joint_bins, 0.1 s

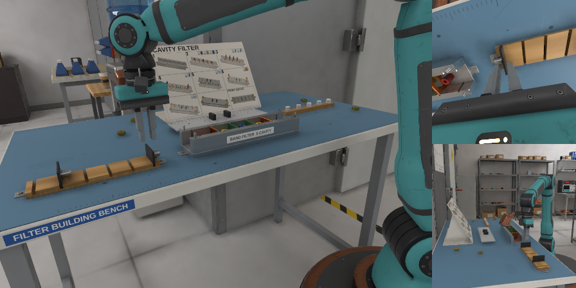R joints -73 7 99 0 75 53, 252 628 77, 0 0 -100, -34 94 0, 15. Camera -412 554 295, 93 -13 -36, -15 -99 -4

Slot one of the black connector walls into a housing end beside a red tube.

128 128 130 128 126 128 35
